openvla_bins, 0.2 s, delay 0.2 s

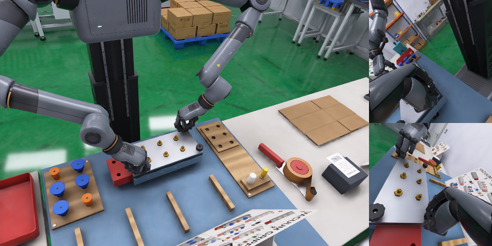R -168 156 869, -9 72 69, 100 8 5, 19, tips 16 28 123, 25 63 124, 6 64 124, -13 42 57. L 7 16 1040, -8 73 68, 97 -11 23, 19, tips 17 -30 123, 25 -65 125, 6 -65 124, -13 -42 57. Base. Camera 821, 9 -73 -68

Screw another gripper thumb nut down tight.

128 129 127 120 192 187 10 128 129 128 128 128 128 128 128 128 128 128 128 128 129 128 120 193 188 10 128 128 128 128 128 128 128 128 128 128 128 128 128 128 128
